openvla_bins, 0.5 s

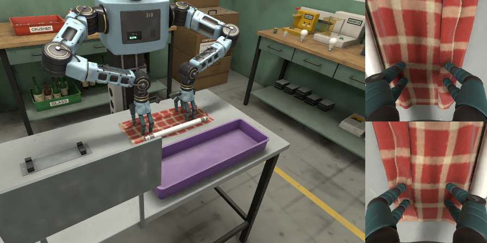R -182 17 1122, -7 81 58, 55 52 -66, 76, tips 18 -46 131, 19 46 131, -19 46 131, -19 -43 131. L 8 -44 1234, -8 81 58, -54 -52 66, 73, tips 18 42 131, 19 -47 130, -19 -47 131, -19 44 131. Base. Camera 673, 6 -82 -56

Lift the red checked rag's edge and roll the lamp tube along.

128 128 128 128 128 128 23 128 152 125 128 95 123 128 95 124 128 153 123 128 128 128 128 128 128 55 128 113 126 128 154 125 128 154 126 128 108 125 128 128 128
